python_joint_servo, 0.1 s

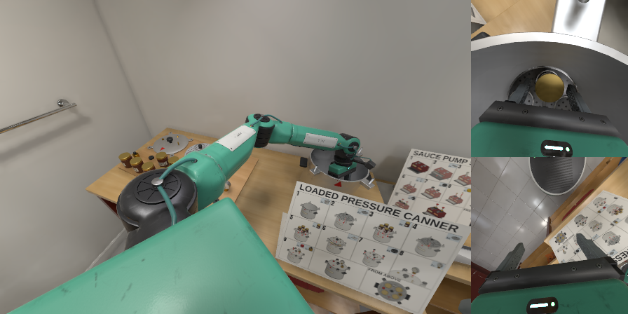R joints 106 44 -82 130 -69 97 -92, 397 -149 1146, 0 0 -100, 0 100 0, 110. L joints 81 30 -94 61 -74 71 -71, 735 190 883, -5 -33 -94, -99 14 0, 74. Torso joints 656. Base. Head 57 41. Camera 102 71 1455, 40 63 -66, 84 -54 0
right.servo_j([1.858, 0.770, -1.437, 2.262, -1.199, 1.691, -1.614])
right.gripper.move(0.110)
left.servo_j([1.411, 0.524, -1.647, 1.069, -1.289, 1.240, -1.245])
left.gripper.move(0.074)
torso.move(0.656)
base.move(0.000, 0.000, 0.000)
head.move(0.999, 0.719)

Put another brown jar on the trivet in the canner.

left.servo_j([1.419, 0.527, -1.645, 1.074, -1.288, 1.247, -1.241])
head.move(0.997, 0.720)
